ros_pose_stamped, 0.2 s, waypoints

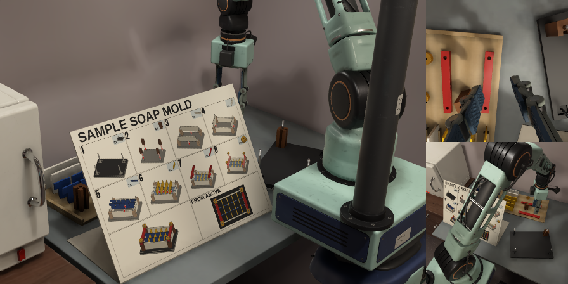R 523 -175 127, -1 0 -100, -92 -39 0, 45. Base. Camera -556 1011 796, 62 -65 -43, -71 -70 3
pose: {position: {x: 0.5233, y: -0.1749, z: 0.1268}, orientation: {x: 0.835, y: -0.551, z: -0.003, w: 0.001}}
gripper: {position: 0.0445}
base: {forward: 0.0000, left: 0.0000, turn_left: 0.000}

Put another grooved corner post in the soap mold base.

pose: {position: {x: 0.5618, y: -0.1318, z: 0.1166}, orientation: {x: 0.837, y: -0.547, z: -0.002, w: 0.001}}
